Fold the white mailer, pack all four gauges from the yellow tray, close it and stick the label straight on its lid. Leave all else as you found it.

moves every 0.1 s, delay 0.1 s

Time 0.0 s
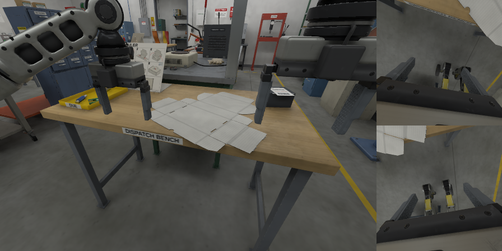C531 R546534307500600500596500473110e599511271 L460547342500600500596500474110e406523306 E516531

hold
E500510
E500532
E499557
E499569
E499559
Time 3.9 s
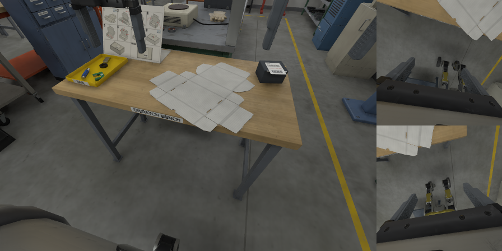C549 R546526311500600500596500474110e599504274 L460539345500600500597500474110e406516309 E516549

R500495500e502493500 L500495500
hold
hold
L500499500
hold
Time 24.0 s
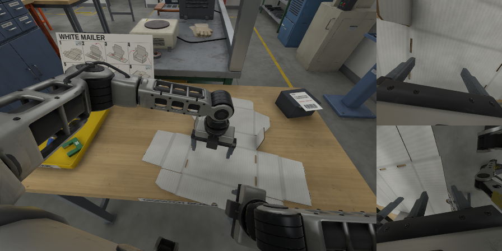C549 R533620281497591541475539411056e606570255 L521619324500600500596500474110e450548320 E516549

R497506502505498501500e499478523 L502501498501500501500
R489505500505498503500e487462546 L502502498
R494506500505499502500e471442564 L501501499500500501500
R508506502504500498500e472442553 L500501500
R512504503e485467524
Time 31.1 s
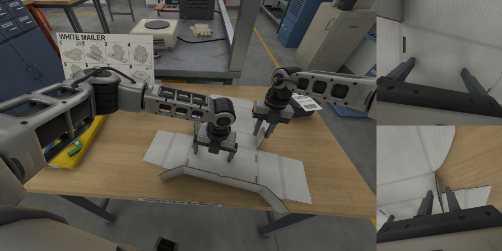C549 R568614340495598483597500474027e591536285 L522624323500600500597500474109e453551320 E516549

R501501501500500500497
hold
R500502501500500500497
hold
R500501501500500500497
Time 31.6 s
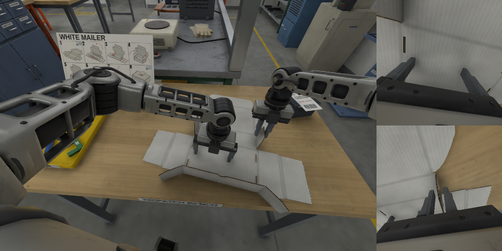C549 R568614340496599483597500474021e591536285 L522624323500600500597500474109e453551320 E516549

hold
R500501501500500500497
hold
R501501500500501500497
hold
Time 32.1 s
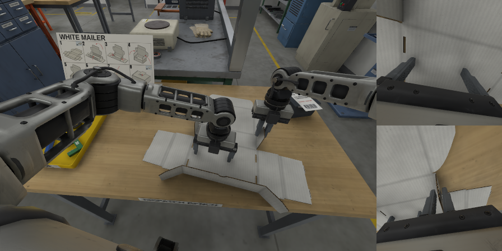C549 R568614340496599484597500474012e591536285 L522624323500600500597500474109e453551320 E516549

R500501501500500500497
R500501501
R500501501499500500497
hold
R501501500501500500500
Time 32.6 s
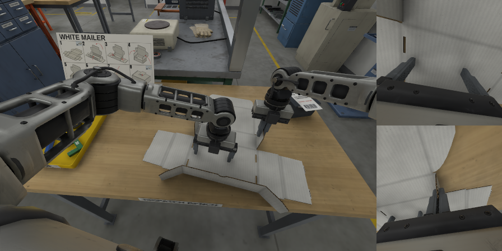C549 R568614340496598483597500474003e591536285 L522624323500600500597500474109e453551320 E516549

R501499499507500498500
R499496496515500495497
R499494493521500493500
R498494491525500493500
R498495489527500492506
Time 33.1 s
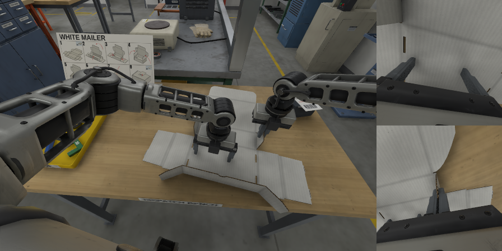C549 R567612337504599513596499474002e603527277 L522624323500600500597500474109e453551320 E516549

R498496486527500492500e515481485
R496498483523499494500
R494503478514499497500
R492508474
R491514472497499501506
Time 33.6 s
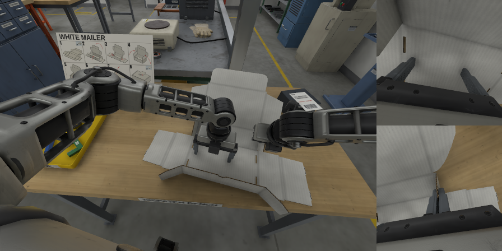C549 R565610328513586549596500473003e610524270 L522624323500600500596500473109e453551320 E516549

R491519472493499502500
R492523476491499502500
R493525479490499503500
R494525483491499503500
R495524486491499503500
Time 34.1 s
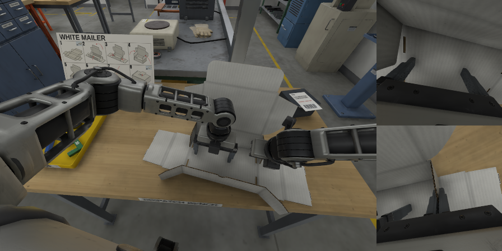C549 R562618318511591540596500474003e610528271 L522624323500600500596500473109e453551320 E516549

R496518492
R498512496496499501500
R499508499
hold
R499506500
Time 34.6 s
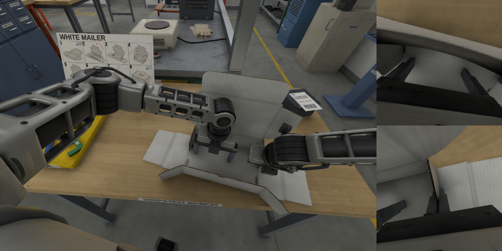C549 R561622316510593536596500474003e609530271 L523624323500600500596500473109e453551320 E516549

hold
R499505500498499501490 L497509500
L497502500
R499506500 L493488500500499500460
R499508500 L484468500498500496460
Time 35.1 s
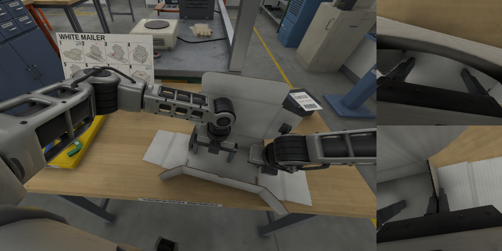C549 R561622315510593536597500474002e609529271 L521622323500600500596500474095e451550320 E516549

R499509500 L476453500497500491460
L470449496497500489460
L466456486496500488460e439481492
L461472471496501488463e435490483
L458488459496501488500e434498474
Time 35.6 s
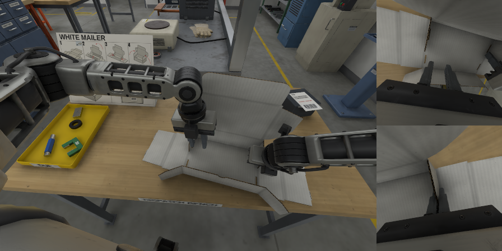C549 R561622316510592537596500474002e609530271 L505600316520598495594479474000e422541317 E516549

L458496453496500488500e436500466
L459503453495500488500
L461513456495500489500
L467526465497500491500
L479541483
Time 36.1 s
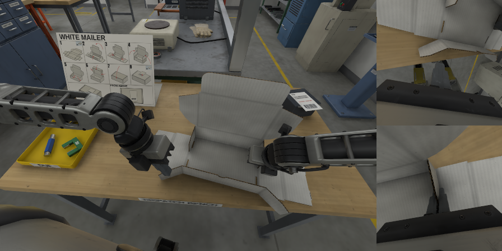C549 R561622316510592537596500474002e610530271 L484604293540591490588459476000e391541295 E516549

L493546503499501499500
L508534521
L511517533
L500504539
R496508498497498501500 L496502542e504494507
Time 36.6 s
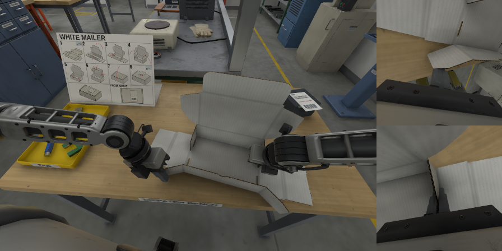C549 R562622316511592537596500472002e609530271 L483617304541591489587458475000e393546297 E516549

L505502537e513498514
L519500529
L528496518
L533497513
L536497512
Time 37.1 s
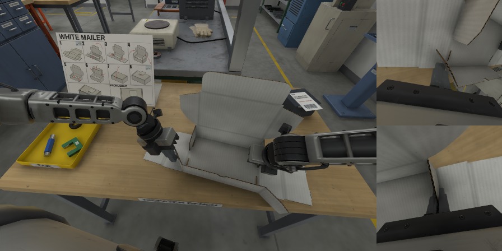C549 R562622316510592537596500473002e609530271 L493617317540591488587458475000e404547306 E516549

L534498508
L528499495
L521501483
L513502478
L510503477
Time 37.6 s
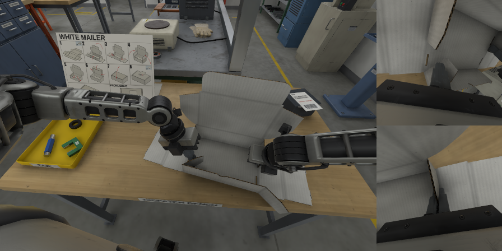C549 R561622316510592537596500473002e609530271 L506616313540591489587458475000e414551311 E516549

L513503477e511504504
L515503480
L509501490
L498501503
L485499525
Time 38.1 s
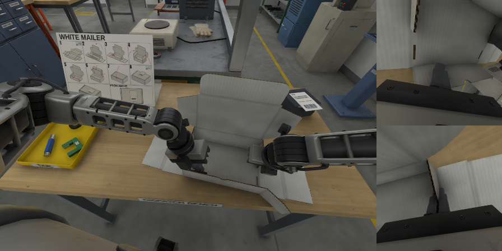C549 R561622316510593537597500474002e609530271 L511617306541591489587458475000e418553313 E516549

L476497540
L469497538
L464497530
L455497527500500501500
L448497528500500502500
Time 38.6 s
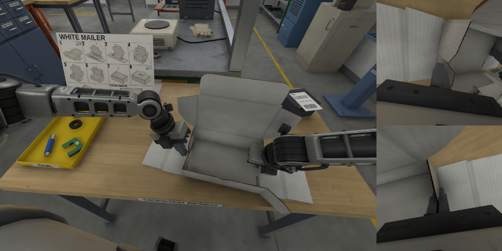C549 R561622316510593537597500474002e609530271 L493615323540591489587458475000e405547307 E516549

L444498528501500502500e472485481
L445502527501500502500
L450508526500500502500
L459514523500500502500
L471518518500500502500
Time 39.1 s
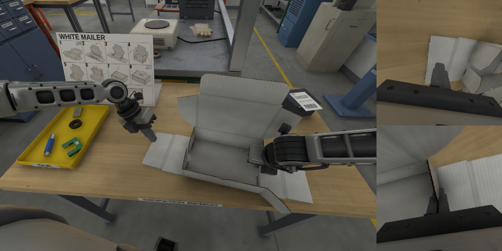C549 R561622316510593537597500474002e609530271 L465617337538592489589461475000e394542298 E516549

L483516511500500502500
L493508505
hold
hold
R500504498498500502500 L500501498501499500500
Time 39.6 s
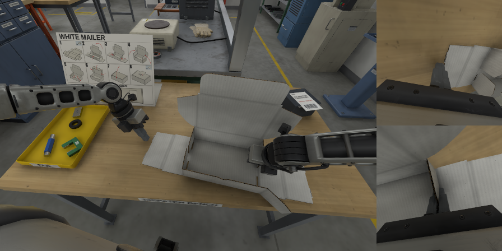C549 R561622316510593537597500474002e609530271 L461621340536593489589462475000e394543298 E516549

R500499498498500504500 L499502494500498500500
R501497498499500506500 L498502491500497500500
R501496500501500507500 L498502492500497500500
R500497501502500505500 L503502494500498500500
L507501496
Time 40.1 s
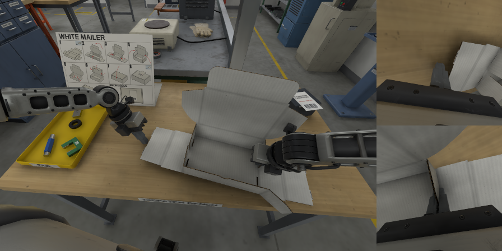C549 R561620315502593536596508474002e613529267 L460622336537593491590462479000e392543295 E516549

L510500497
L509499498
R500502501500500498500 L507493499
R500504501500500496500 L504486499
R499505500499500495500 L505479499
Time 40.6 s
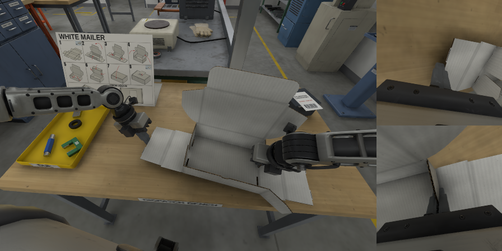C549 R561621315505593535596505474002e611529268 L464619335536593491590463479000e393543296 E516549

R499506500499500495500 L509473498
R499507500 L515467496e501488504
R500508500499499499500 L521463495
R501507501496499500500e499505501 L530463494
R501505502494499501500e501505499 L536466493
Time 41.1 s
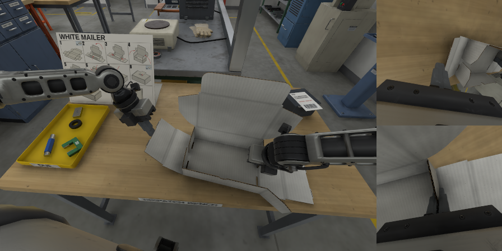C549 R561622316510593535596500474002e610530271 L474602333536593492590463479000e394538299 E516549

R502503503493500502500e501503499 L541470491
R501502502494500502500 L545476490
R501503502496500501500 L548484489
Re501504499 L548491489500500501500
L539497489502500508500
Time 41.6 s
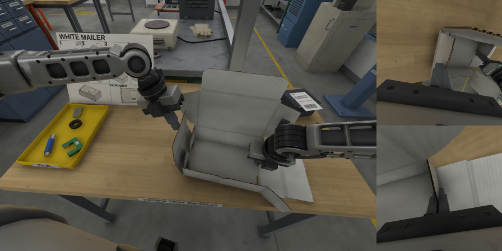C549 R561621317508595529596500473002e610531270 L497590327536593492591463479000e409536311 E516549

L527501490504500516540
L511507495505500519540
L499513500504500517540
L496516501503500514538
L500519500503500512500
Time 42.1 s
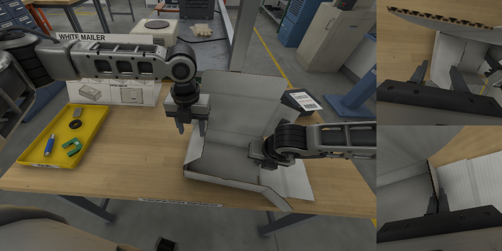C549 R561621317509595529596500473002e610531270 L503594325507600498597493477078e428534320 E516549

L508521499502500508500
L511525498502500503491e518509503
L509526499507500499500e510508501
L506525501514500497500
L502523502517500496500
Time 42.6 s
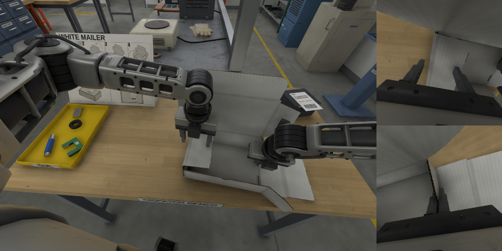C549 R561621317508595529596500474002e610531270 L507606324503599511597500477069e435538322 E516549

L498523503518500496489
L496522503518501496500
L494519504517501496486
L493514504517500496500
L492511504515500496484e496510497
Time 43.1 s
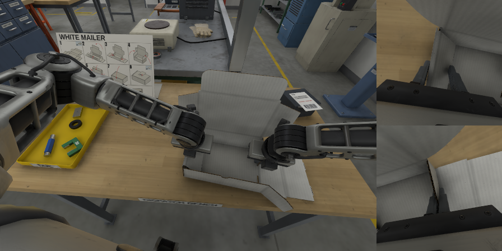C549 R561621317508595529596500474002e610531270 L505616326510590543597500477044e433545320 E516549

L493508503509500498500
L494506502503500500472
L493505502
L493505502
L494504502
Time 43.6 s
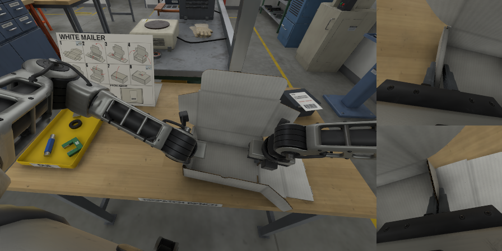C549 R561621317508595529596500474002e610531270 L503617327513585550597498478010e431546319 E516549

hold
L499503500
hold
hold
L499507500499501500507
L500511499
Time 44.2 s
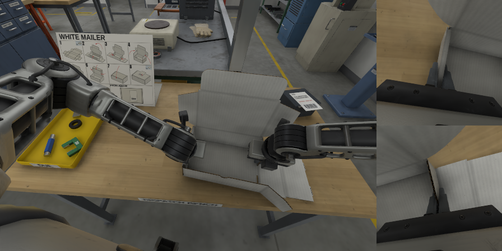C549 R561621317508595530597500474002e610531270 L502617327512585551597500478009e431546319 E516549

L500515499499501500507
L500517499
L500516500
L500516500
L500514500500501501507
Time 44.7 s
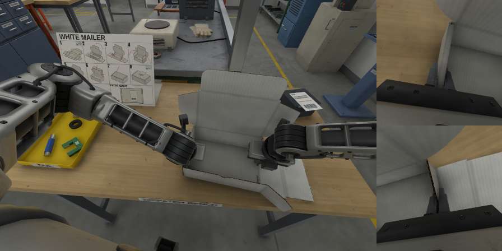C549 R561621317508595530597500474002e610531270 L502621327512586551598500478010e432548319 E516549

L500513500
hold
hold
R500501501500500500500
hold
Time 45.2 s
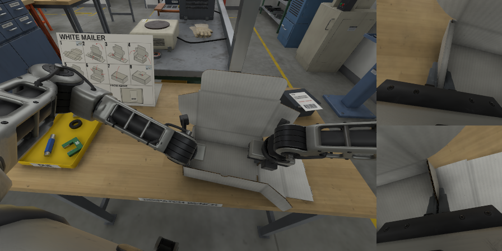C549 R561621317508595530597500474002e610531270 L502621327511586550598500478009e432548319 E516549

hold
hold
R500501501499500500528 L500510501501501499490
R500498500499500501500 L500509501
R501482497497499505500
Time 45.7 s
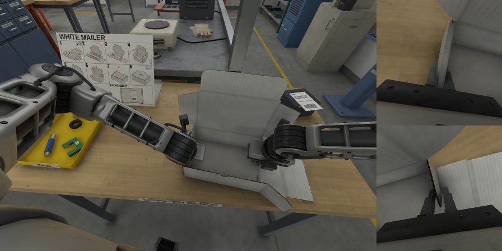C549 R561621317508595529596500474030e610531270 L502621327511586550598500478009e432548319 E516549

R502464493495497510500
R501452486494497513500
R500451477494497514500
R499467461494496515500
R500487446494496515500
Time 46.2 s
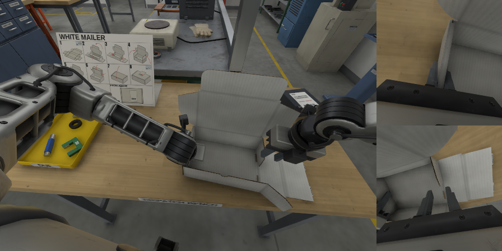C549 R561599306485597520596520478030e622522252 L502621327511586549598500478009e432548319 E516549

R500498438494497515500e522509439
R500502437494497514470e517512435
R500511443495497513500e511515438
R502523451495497511500e504517449
R504537472497498507500e501516476 Le501504499
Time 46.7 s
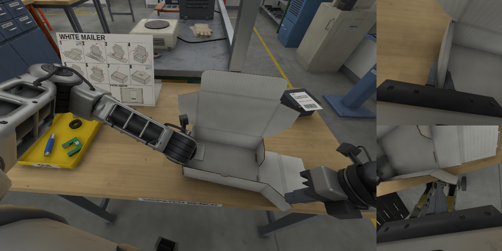C549 R562603275461591510589541481000e630529220 L502621327511586550598500478009e431548319 E516549

R506545494e499515504
R503535516e499512525
R502518530
R514505533
R525502533
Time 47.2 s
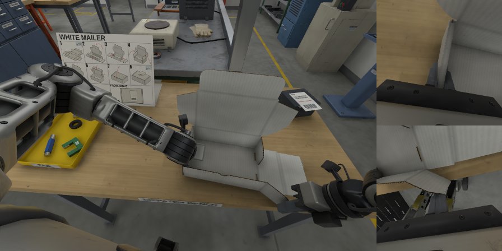C549 R566616282459591509589542481000e629534228 L502621327510586550598500480009e432548319 E516549

R516503534
R502503534
R487501531
R478501527 L502509499501503499500
R475499527
